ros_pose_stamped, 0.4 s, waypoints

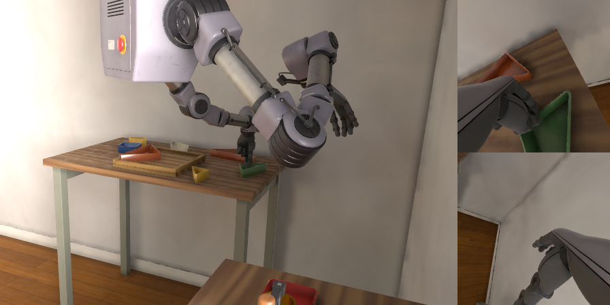R 391 -297 302, -4 -24 -97, 100 2 -5, 96, tips 15 -12 123, 26 105 124, 5 106 125, -16 106 122, -40 102 103. L 617 340 36, -14 -22 -97, -52 -81 26, 0, tips 15 -39 124, 21 -53 125, 5 -52 125, -11 -40 61, -27 -38 55. Base. Camera -429 -1041 489, 54 81 -23, 83 -55 5
right_pose: {position: {x: 0.3913, y: -0.2970, z: 0.3021}, orientation: {x: 0.692, y: 0.712, z: -0.099, w: 0.069}}
right_gripper: {position: 0.0960}
right_thumb: {thumb_x: 0.0150, thumb_y: -0.0121, thumb_z: 0.1231}
right_index: {index_x: 0.0259, index_y: 0.1054, index_z: 0.1244}
right_middle: {middle_x: 0.0050, middle_y: 0.1063, middle_z: 0.1253}
right_ring: {ring_x: -0.0161, ring_y: 0.1062, ring_z: 0.1217}
right_little: {little_x: -0.0397, little_y: 0.1020, little_z: 0.1032}
left_pose: {position: {x: 0.6168, y: 0.3404, z: 0.0359}, orientation: {x: 0.952, y: -0.278, z: -0.036, w: 0.125}}
left_gripper: {position: 0.0000}
left_thumb: {thumb_x: 0.0146, thumb_y: -0.0390, thumb_z: 0.1239}
left_index: {index_x: 0.0209, index_y: -0.0527, index_z: 0.1252}
left_middle: {middle_x: 0.0050, middle_y: -0.0520, middle_z: 0.1245}
left_ring: {ring_x: -0.0114, ring_y: -0.0400, ring_z: 0.0608}
left_little: {little_x: -0.0271, little_y: -0.0375, little_z: 0.0552}
base: {forward: 0.0000, left: 0.0000, turn_left: 0.000}

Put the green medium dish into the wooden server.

right_pose: {position: {x: 0.3913, y: -0.2970, z: 0.3021}, orientation: {x: 0.693, y: 0.712, z: -0.093, w: 0.068}}
left_pose: {position: {x: 0.6156, y: 0.3415, z: 0.0699}, orientation: {x: 0.951, y: -0.280, z: -0.035, w: 0.126}}
left_thumb: {thumb_x: 0.0200, thumb_y: -0.0744, thumb_z: 0.1042}
left_index: {index_x: 0.0190, index_y: -0.0337, index_z: 0.1156}
left_middle: {middle_x: 0.0050, middle_y: -0.0362, middle_z: 0.1142}
left_ring: {ring_x: -0.0114, ring_y: -0.0410, ring_z: 0.0578}
left_little: {little_x: -0.0272, little_y: -0.0387, little_z: 0.0520}
base: {forward: -0.0002, left: 0.0004, turn_left: 0.000}
